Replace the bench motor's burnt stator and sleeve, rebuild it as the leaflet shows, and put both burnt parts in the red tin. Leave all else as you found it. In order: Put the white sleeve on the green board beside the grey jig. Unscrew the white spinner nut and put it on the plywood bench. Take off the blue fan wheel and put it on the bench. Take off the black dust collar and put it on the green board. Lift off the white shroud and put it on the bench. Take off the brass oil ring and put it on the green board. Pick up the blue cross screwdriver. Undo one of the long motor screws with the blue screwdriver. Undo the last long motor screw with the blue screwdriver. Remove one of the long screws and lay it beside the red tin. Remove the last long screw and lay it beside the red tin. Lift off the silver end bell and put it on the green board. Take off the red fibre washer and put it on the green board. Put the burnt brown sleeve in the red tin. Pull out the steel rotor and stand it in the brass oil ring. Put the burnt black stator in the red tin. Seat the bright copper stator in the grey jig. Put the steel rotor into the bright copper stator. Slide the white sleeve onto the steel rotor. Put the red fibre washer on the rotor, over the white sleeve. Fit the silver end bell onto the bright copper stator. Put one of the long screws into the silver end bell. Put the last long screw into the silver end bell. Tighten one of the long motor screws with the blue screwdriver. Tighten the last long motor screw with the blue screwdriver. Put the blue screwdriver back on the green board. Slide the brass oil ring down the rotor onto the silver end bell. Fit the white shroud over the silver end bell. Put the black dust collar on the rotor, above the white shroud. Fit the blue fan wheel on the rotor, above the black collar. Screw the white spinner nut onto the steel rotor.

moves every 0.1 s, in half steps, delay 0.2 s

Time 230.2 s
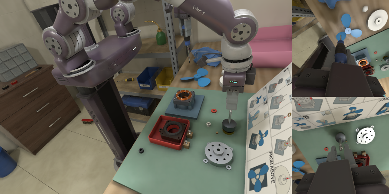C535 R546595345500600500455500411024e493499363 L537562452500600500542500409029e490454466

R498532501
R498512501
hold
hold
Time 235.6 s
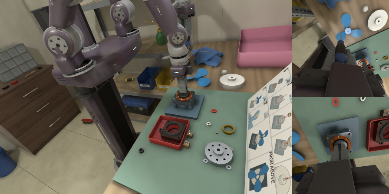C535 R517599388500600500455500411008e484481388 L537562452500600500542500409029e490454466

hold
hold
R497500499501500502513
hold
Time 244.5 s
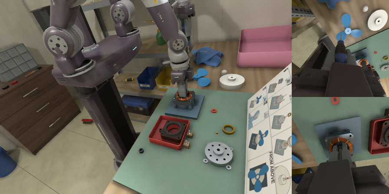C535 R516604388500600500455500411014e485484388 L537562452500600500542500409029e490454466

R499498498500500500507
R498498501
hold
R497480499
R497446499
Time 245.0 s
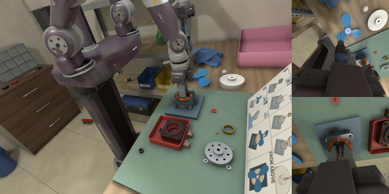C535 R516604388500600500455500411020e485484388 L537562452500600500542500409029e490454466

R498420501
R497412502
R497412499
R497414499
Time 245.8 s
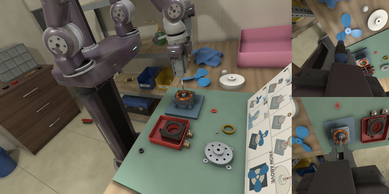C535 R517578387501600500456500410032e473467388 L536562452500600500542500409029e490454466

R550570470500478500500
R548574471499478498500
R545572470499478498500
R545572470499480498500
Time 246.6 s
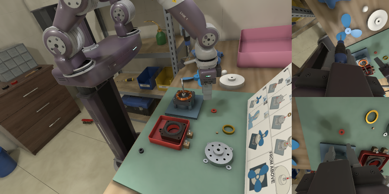C535 R539605374499600501487500401035e494498379 L537562452500600500542500409029e490454466

hold
hold
hold
R498524501
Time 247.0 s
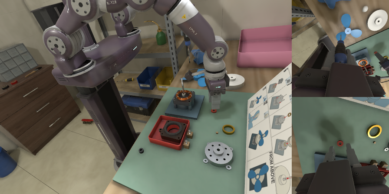C535 R542611372499600500492500400035e496502379 L537562452500600500542500409029e490454466

R500546500
R498544501502500499500
R497528499
R497512499
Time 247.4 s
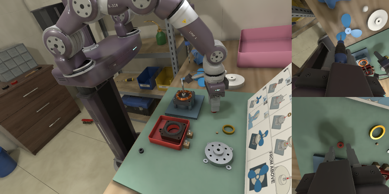C535 R542616372500600500492499400035e497506379 L537562452500600500542500409029e490454466

R497504499
hold
R497498499500500500466
hold
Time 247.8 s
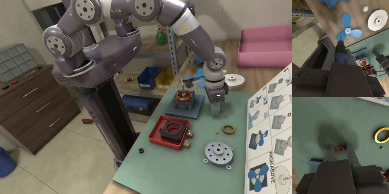C535 R542620372500600500492500400035e497510378 L537562452500600500542500409029e490454466

hold
hold
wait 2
R498480501
R497458502
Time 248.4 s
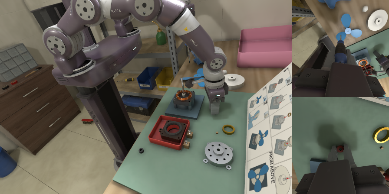C535 R542620372500600500492500400021e497510378 L537562452500600500542500409029e490454466

R486434508500504500500
R474416515500510500500
R462410522501516502500
R455414526501518502500
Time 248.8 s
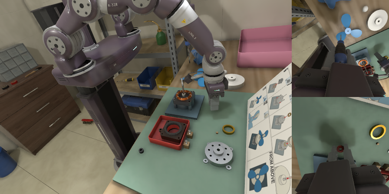C535 R541610373501600500490500400021e494497380 L537562452500600500542500409029e490454466

R451414528501520502500
R450414529499522503500
R450416529499522503500
R446422531501522502500
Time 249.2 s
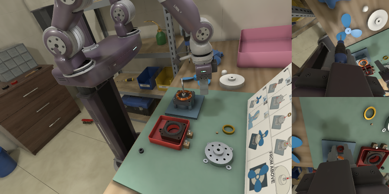C535 R533594378501600500479500402021e487484382 L537562452500600500542500409029e490454466

R436450536502526503500
R430480542502528503500
R451496528501520502500
R479498512
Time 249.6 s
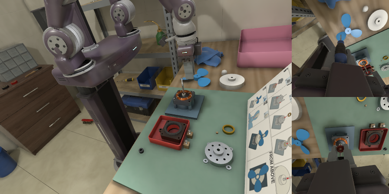C535 R520579385501600499460500408021e474468388 L537562452500600500542500409029e490454466

hold
hold
R497508499
R496514500
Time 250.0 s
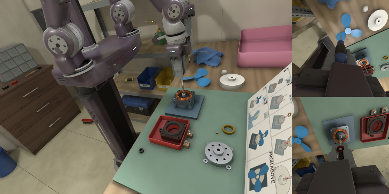C535 R516579388500600500455500411021e473467388 L537562452500600500542500409029e490454466

R497514502
R498510501
R499510498
R499510498
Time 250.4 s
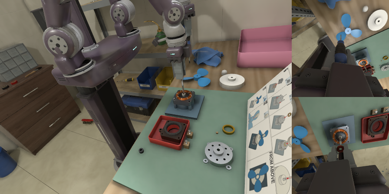C535 R516581388500600500455500411021e474468389 L537562452500600500542500409029e490454466

R497506499
hold
hold
hold
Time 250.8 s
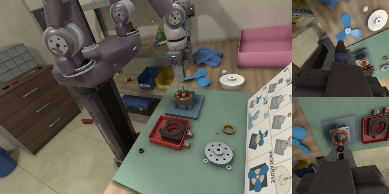C535 R516584388500600500455500411021e475470388 L537562452500600500542500409029e490454466

R498520501
R498542501
R497554499
R497552499
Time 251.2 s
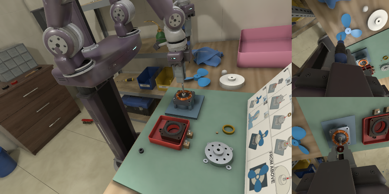C535 R516587388500600500455500411021e476471388 L536562452500600500542500409029e490454466

R497550499
R497548499
R497536499
R497522499
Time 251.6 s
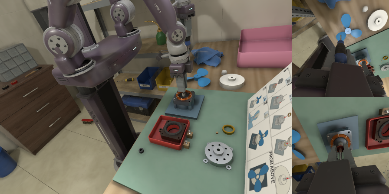C535 R516598388500600500455500411021e482478388 L537562452500600500542500409029e490454466

hold
R498502501
hold
hold
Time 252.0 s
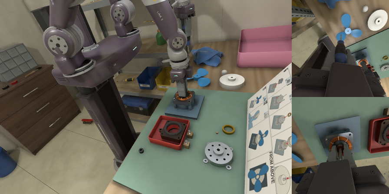C535 R516602388500600500455500411021e484483388 L537562452500600500542500409029e490454466

R497500499500500500510
hold
hold
hold
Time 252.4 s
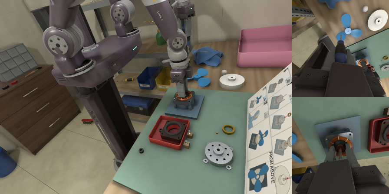C535 R516603388500600500455500411031e484483388 L537562452500600500542500409029e490454466

R497492499
R497464499
R498434501
R498420501
R497418499
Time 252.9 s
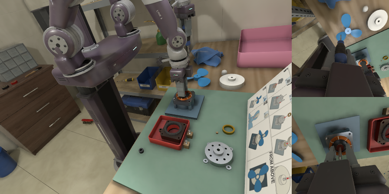C535 R516600388500600500455500411031e483481388 L537562452500600500542500409029e490454466

R497416499
R499422494501500502513
R505452468
R511488434
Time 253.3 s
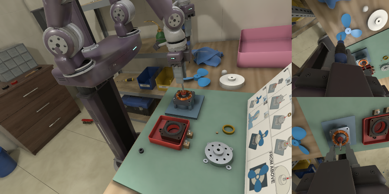C535 R516583388501600500455500411031e474469388 L537562452500600500542500409029e490454466

R515516413
R517534408
R515542409
R515546409
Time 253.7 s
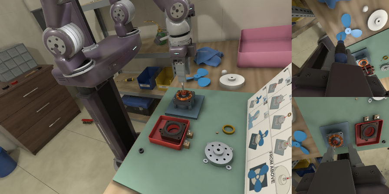C535 R518578377500600501455500411044e474468382 L537562452500600499542500409029e490454466

R513546410
R515546409
R515546409
R517546408
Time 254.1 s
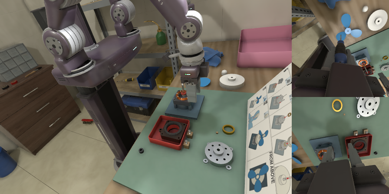C535 R522588358499600501455501411044e480477371 L537562452500600499542500409029e490454466

R515546409496498498500
R515546409
R516546411
R515542416
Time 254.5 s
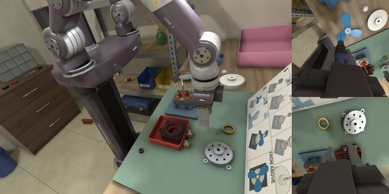C535 R525598339499600501455501411044e484489359 L537562452500600500542500409029e490454466

R509528447
hold
hold
hold
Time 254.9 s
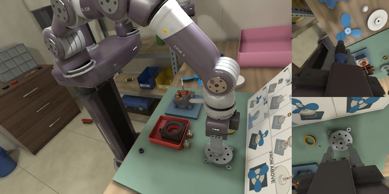C535 R528606323499600501455500410044e485501350 L537562452500600500542500409029e490454466

R498498501
R497502499
R499522498
R498542501
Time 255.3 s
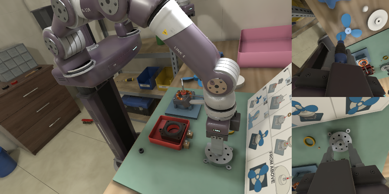C535 R528606323500600500455500410044e485501350 L536562452500600500542500409029e490454466

R498540501
R498526501
R498512501
hold
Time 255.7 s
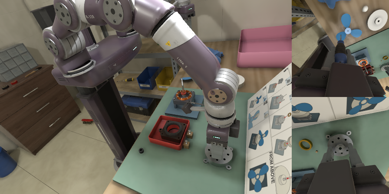C535 R528614323500600500455500410044e487508349 L537562452500600500542500409029e490454466

hold
R498498501500500500460
R498498501500500500460
R498498501500500500461
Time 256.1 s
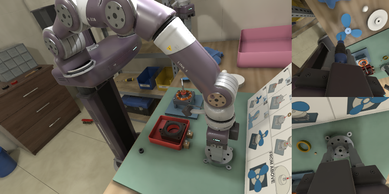C535 R528615323500600500455500410044e487508349 L536562452500600500542500409029e490454466

hold
hold
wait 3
R498480501
R498460505
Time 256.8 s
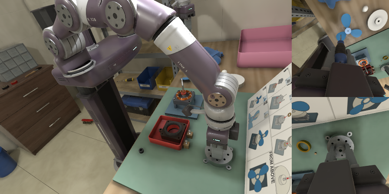C535 R528615323500600500455500410028e487508349 L537562452500600500542500409029e490454466

R493442529
R488430555
R483428576
R482434586
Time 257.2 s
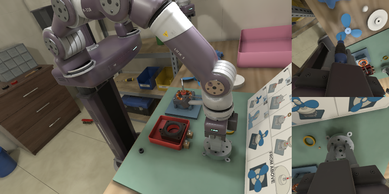C535 R527604328501600499455500410028e485497353 L537562452500600500542500409029e490454466

R480438591
R482438590503502501500
R481438589
R479438590
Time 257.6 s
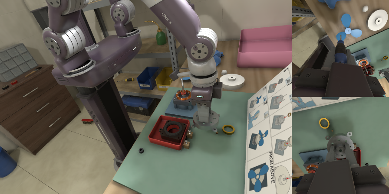C535 R524593344501600499455499411028e482485362 L537562452500600500542500409029e490454466

R479438590
R480438591
R480446594
R479458597
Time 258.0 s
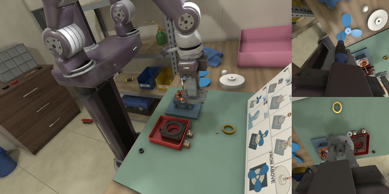C535 R521580363501600499455500411028e476472373 L537562452500600500542500409029e490454466

R478480600
R479500597
R487506562
R493502525503500501500
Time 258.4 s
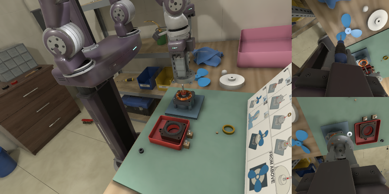C535 R516574385501600499455499411028e470464387 L537562452500600500542500409029e490454466

hold
hold
R497518499
R498536501
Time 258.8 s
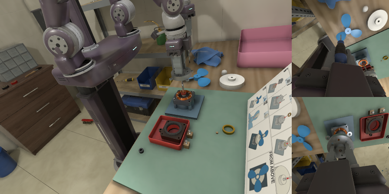C535 R516575388500600500455500411028e470465388 L537562452500600500542500409029e490454466

R498532501
R497516499
R497510499
R496512500
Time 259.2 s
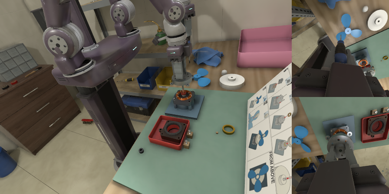C535 R516580388500600500455500411028e473468388 L537562452500600500542500409029e490454466

hold
hold
hold
R497524499
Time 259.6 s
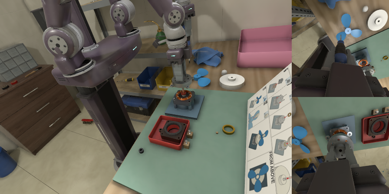C535 R516583388500600500455500411028e474469388 L537562452500600500542500409029e490454466

R497552499
R497566499
R500560500
R497540499
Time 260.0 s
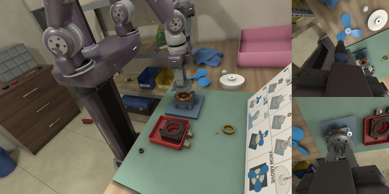C535 R516590388500600500455500411028e477473388 L537562452500600500542500409029e490454466

R496518500
R497508499
R497510499
R497512499
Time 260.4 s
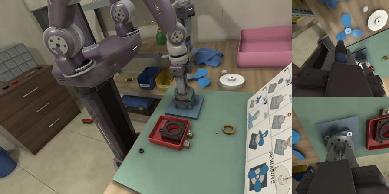C535 R516597388500600500455500411028e482479388 L537562452500600500542500409029e490454466

R497510499
R498506501
hold
hold
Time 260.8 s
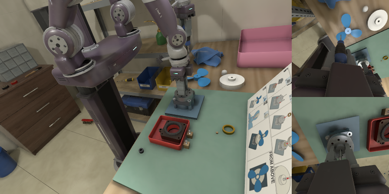C535 R516600388500600500455500411028e483481388 L537562452500600500542500409029e490454466

hold
R497500499500500500511
hold
hold
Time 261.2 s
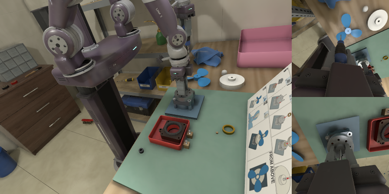C535 R516600388500600500455500411031e483481388 L537562452500600500542500409029e490454466

hold
R498494501
R498466501
R497432499500500500485
R496406489
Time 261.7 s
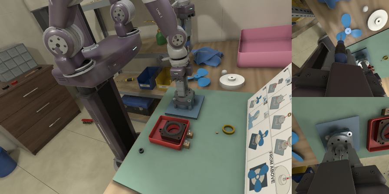C535 R516600388500600500455500411039e483481388 L537562452500600500542500409029e490454466

R493402472
R489434440
R487476411
R487518399
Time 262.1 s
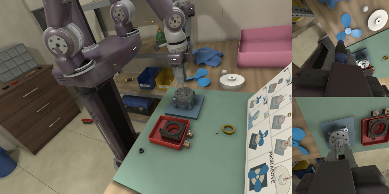C535 R516583386501600500455500411024e474469387 L537562452500600499542500409029e490454466

R486544398
R485558400
R484558403
R484558403
